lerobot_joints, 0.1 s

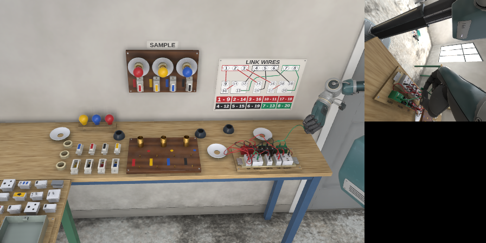R joints 102 67 -117 110 -38 60 40, 428 -138 1019, 36 51 -78, -82 57 -1, 0, tips 18 38 106, 19 53 108, 6 45 63, -10 43 56, -22 42 51. Torso joints 753. Base. Camera -211 902 1916, 66 -42 -63, -51 -86 3
{"j1.pos": 101.8, "j2.pos": 67.4, "j3.pos": -116.7, "j4.pos": 110.1, "j5.pos": -37.6, "j6.pos": 59.5, "j7.pos": 40.0, "grip.pos": 0, "thumb_x.pos": 18.3, "thumb_y.pos": 38.4, "thumb_z.pos": 106.2, "index_x.pos": 18.9, "index_y.pos": 52.8, "index_z.pos": 108.0, "middle_x.pos": 6.2, "middle_y.pos": 44.8, "middle_z.pos": 62.9, "ring_x.pos": -10.0, "ring_y.pos": 43.1, "ring_z.pos": 55.9, "little_x.pos": -21.8, "little_y.pos": 41.6, "little_z.pos": 50.6, "t1.pos": 752.9, "forward.pos": 0.0, "left.pos": 0.0, "turn_left.pos": 0.0}

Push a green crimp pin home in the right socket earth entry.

{"j1.pos": 99.5, "j2.pos": 72.7, "j3.pos": -117.5, "j4.pos": 120.9, "j5.pos": -41.4, "j6.pos": 38.3, "j7.pos": 46.7, "grip.pos": 0, "thumb_x.pos": 22.1, "thumb_y.pos": 64.4, "thumb_z.pos": 85.4, "index_x.pos": 25.7, "index_y.pos": 27.9, "index_z.pos": 86.3, "middle_x.pos": 6.2, "middle_y.pos": 44.8, "middle_z.pos": 62.8, "ring_x.pos": -10.3, "ring_y.pos": 42.5, "ring_z.pos": 56.1, "little_x.pos": -21.3, "little_y.pos": 41.2, "little_z.pos": 51.5, "t1.pos": 752.9, "forward.pos": 0.0, "left.pos": 0.0, "turn_left.pos": 0.0}
